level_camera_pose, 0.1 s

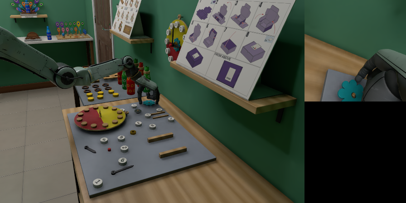R -9 575 1260, 0 100 0, 100 0 3, 48, tips 20 10 148, 20 102 150, 8 52 89, -13 48 80. Base. Camera 610, 1 42 91, 100 -2 0
R498644565500600500600500503048t500500500i500500500m500500500r500500500 B500500500

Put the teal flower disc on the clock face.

R498644565500600500600500503041t500507500i500495500r500500499
